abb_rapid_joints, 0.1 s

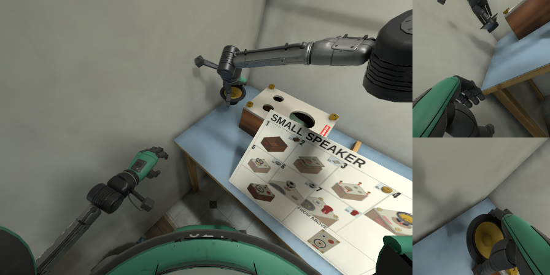R joints 101 18 -118 75 67 -65 93, 619 -99 150, -4 1 -100, 90 -43 -5, 96, tips 1 13 125, 22 131 108, 4 129 111, -13 128 108, -30 123 86. L joints -31 35 -8 127 13 -23 10, 370 166 37, 38 -15 -91, -84 35 -41, 46, tips 15 -17 124, 21 -77 125, 4 -77 125, -13 -77 121, -27 -79 109. Torso joints 303. Base. Head 0 50. Camera 108 -11 571, 59 1 -81, 0 -100 -1
T_ROB_R: MoveAbsJ [101.4,17.9,-118.1,74.8,66.7,-65.1,92.8], vmax, fine, tool0;
T_ROB_R: g_MoveTo 96.0;
T_ROB_R: Set_thumb [1.4,13.2,125.3];
T_ROB_R: Set_index [22.3,130.6,107.9];
T_ROB_R: Set_middle [3.8,128.9,111.0];
T_ROB_R: Set_ring [-12.8,128.5,107.5];
T_ROB_R: Set_little [-29.8,122.6,86.4];
T_ROB_L: MoveAbsJ [-31.0,34.6,-8.3,126.8,13.5,-22.8,10.0], vmax, fine, tool0;
T_ROB_L: g_MoveTo 45.5;
T_ROB_L: Set_thumb [15.2,-16.8,124.2];
T_ROB_L: Set_index [21.1,-77.3,124.9];
T_ROB_L: Set_middle [3.9,-77.2,125.5];
T_ROB_L: Set_ring [-12.6,-77.2,121.5];
T_ROB_L: Set_little [-27.3,-79.3,109.4];
Set_torso [302.6];
Set_base [0.0,0.0,0.0];
Set_head [-0.1,50.0];

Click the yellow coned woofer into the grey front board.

T_ROB_R: MoveAbsJ [103.7,18.6,-117.1,75.8,68.4,-66.8,91.0], vmax, fine, tool0;
T_ROB_R: g_MoveTo 86.5;
T_ROB_R: Set_thumb [4.5,39.3,124.5];
T_ROB_R: Set_index [20.3,121.6,113.5];
T_ROB_R: Set_middle [3.7,122.6,113.6];
T_ROB_R: Set_ring [-12.3,124.1,110.0];
T_ROB_R: Set_little [-29.7,123.1,85.8];
T_ROB_L: MoveAbsJ [-31.0,34.5,-8.4,126.6,13.4,-22.6,9.9], vmax, fine, tool0;
T_ROB_L: g_MoveTo 45.8;
T_ROB_L: Set_thumb [15.2,-16.6,124.2];
T_ROB_L: Set_index [21.2,-78.0,125.7];
T_ROB_L: Set_middle [4.4,-77.6,125.4];
T_ROB_L: Set_ring [-12.6,-77.3,121.4];
T_ROB_L: Set_little [-27.8,-79.0,109.0];
Set_torso [304.0];
